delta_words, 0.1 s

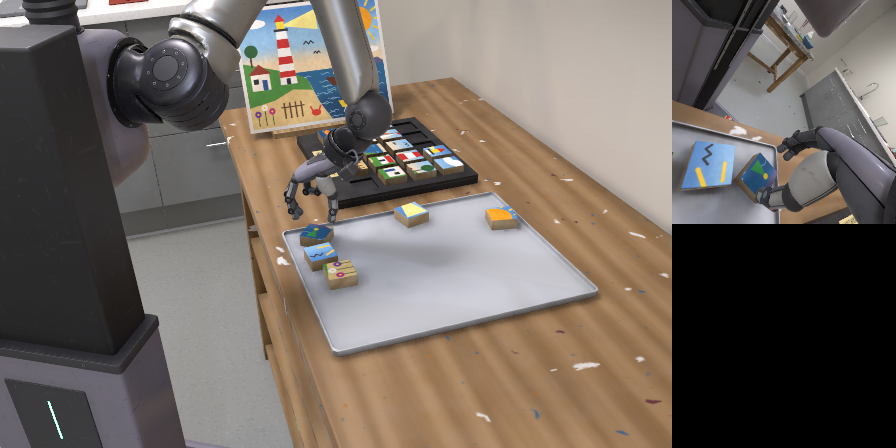R -66 553 979, 0 100 0, -93 0 36, 47, tips 13 9 105, 20 69 105, 5 69 105, -8 34 55. Base. Camera 610, -3 51 86, 100 5 0

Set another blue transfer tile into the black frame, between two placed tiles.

R right 1 down 22 cw 1 open 4t500498500i500502500m500502500r500500500
